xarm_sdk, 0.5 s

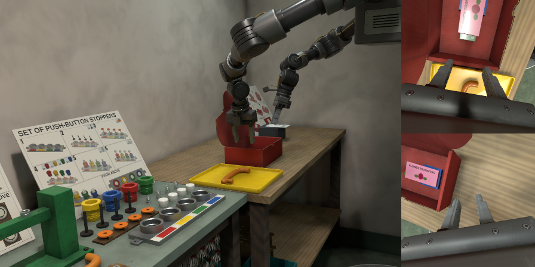R 532 -197 877, 26 26 -93, 49 -86 -10, 30. L 538 128 856, 0 -21 -98, -100 4 -1, 58. Base. Camera -69 1464 1160, 51 -84 -18, -86 -51 -5
right.set_servo_cartesian([532.2, -197.2, 876.7, -173.7, -20.4, 27.6])
right.set_gripper_position(231)
left.set_servo_cartesian([537.7, 127.7, 855.7, -179.5, -12.4, -92.3])
left.set_gripper_position(448)
base.move(0.0, 0.0, 0.0)

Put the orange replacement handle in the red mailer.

right.set_servo_cartesian([532.2, -197.8, 876.6, -173.7, -20.4, 27.6])
left.set_servo_cartesian([529.5, 242.7, 824.9, -179.9, -9.0, -94.7])
left.set_gripper_position(370)
